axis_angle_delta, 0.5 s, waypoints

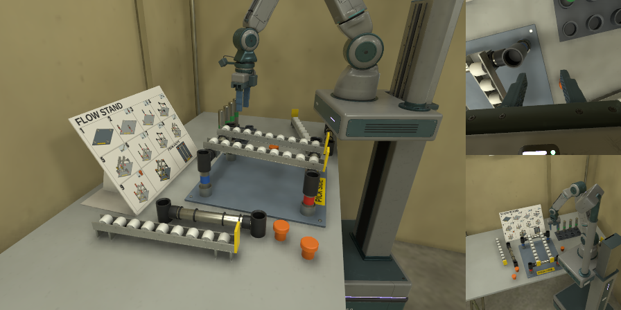R 472 41 954, 3 -1 -100, -41 -91 0, 50. Base. Camera 487 1030 1227, 2 -90 -43, -100 -2 0

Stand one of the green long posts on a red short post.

position: 3.8 -19.8 -0.9; rotation: 0.05 0.19 -0.98 6.3
base: 0.0 0.0 0.0
